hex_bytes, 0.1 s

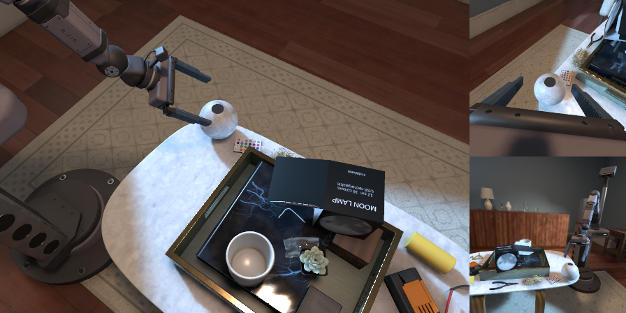R -92 701 593, 71 68 15, 3 19 -98, 128. Camera 1287, -1 86 50, 100 1 0

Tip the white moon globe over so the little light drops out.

7D382183A8398727F1000
